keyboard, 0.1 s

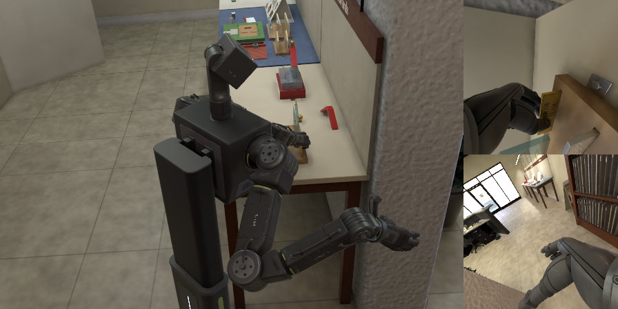R 388 932 995, 35 47 81, 80 30 -52, 81, tips 13 -10 103, 18 89 104, 3 90 105, -11 90 102, -24 88 86. L 218 1195 1828, -2 71 71, -100 -1 -1, 11, tips 12 -29 105, 20 -51 105, 5 -52 105, -8 -34 55, -18 -33 50. Base. Camera 1246, -4 55 83, 100 7 0

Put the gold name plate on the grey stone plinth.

L> x8 thumb 0 -1 0 index 0 2 0 middle 0 1 0
